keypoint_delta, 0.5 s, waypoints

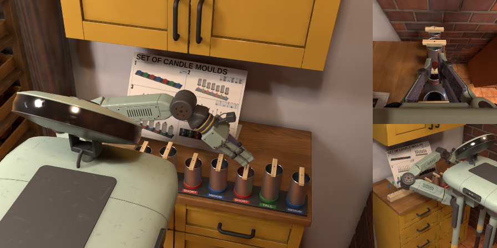R 201 859 988, 77 61 -19, -23 -1 -97, 12. Camera 1017, 2 60 80, 100 -3 0

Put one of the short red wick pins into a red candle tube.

R500522500499500494502500506
